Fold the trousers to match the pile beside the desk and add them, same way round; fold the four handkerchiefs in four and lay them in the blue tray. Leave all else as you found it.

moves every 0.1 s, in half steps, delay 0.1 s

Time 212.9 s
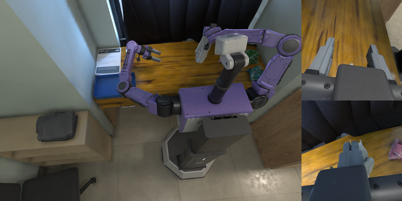C562 R591704485516550585598500482002e652652402 L511750476588547496495501400060e455730395

R499590496e480514529
R501428496e519488475
R501314496e540474444
R501318496e535476446
R499394496
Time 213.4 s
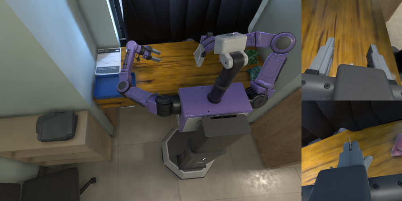C562 R591709485515550585598500482002e652652402 L511751476588547496495500400060e455730395

R500468500
hold
hold
hold
hold
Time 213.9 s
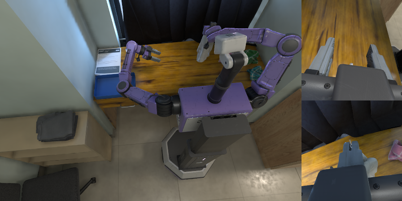C562 R591696485515550585598500482002e654650398 L511751476588547496495500400060e455730395

hold
hold
hold
R500500500
hold
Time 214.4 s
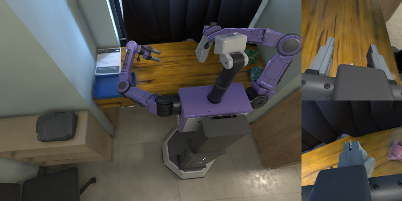C562 R591696485515550585598500482002e654650398 L511751476588547496495500400060e455730395

hold
hold
hold
hold
hold
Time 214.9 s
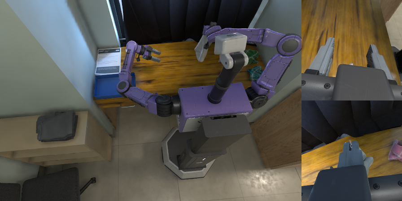C562 R591696485515550585598500482002e654650398 L511751476588547496495500400060e455730395

hold
hold
hold
hold
hold
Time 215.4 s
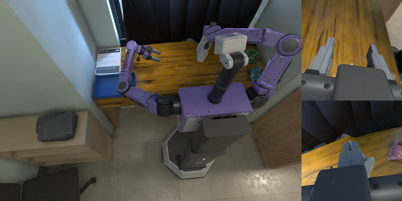C562 R591696485515550585598500482002e654650398 L511750476588547496495500400060e455730395

hold
hold
hold
hold
hold
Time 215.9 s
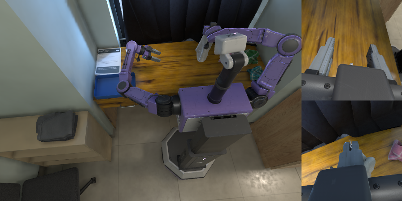C562 R591696485515550585598500482002e654650398 L511750476588547496495500400060e455730395

hold
hold
hold
hold
hold
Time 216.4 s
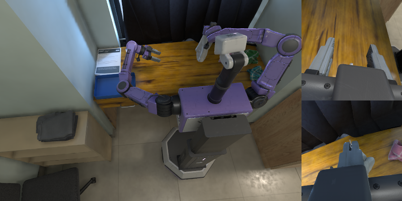C562 R591696485515550585598500482002e654650398 L511750476588547496495500400060e455730395

hold
hold
hold
hold
hold
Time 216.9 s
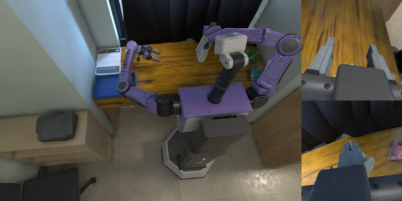C562 R591696485515550585598500482002e654650398 L511750476588547496495500400060e455730395

hold
hold
hold
hold
hold
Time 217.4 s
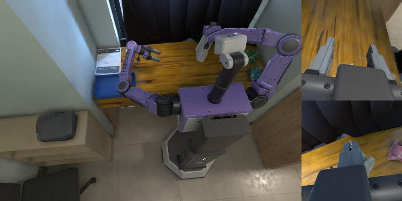C562 R591696485515550585598500482002e654650398 L511750476588547496495500400060e455730395

hold
hold
hold
hold
hold
hold
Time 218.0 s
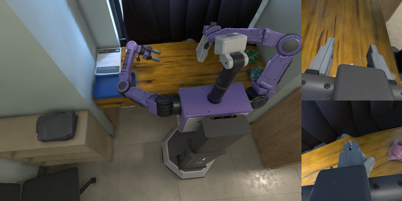C562 R591696485515550585598500482002e654650398 L511750476588547496495500400060e455730395

hold
hold
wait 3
L504496501
L527478515
L552458528
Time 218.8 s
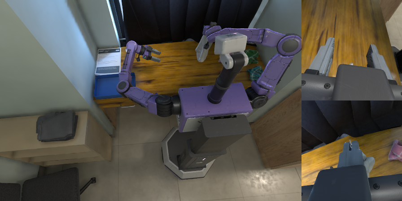C562 R591696485515550585598500482002e654650398 L511750476588547496495500400060e455730395

R502500501 L573442539499498502500
L581438542e538486551
L581436542
L581434542500498500500
L579434541500496500500
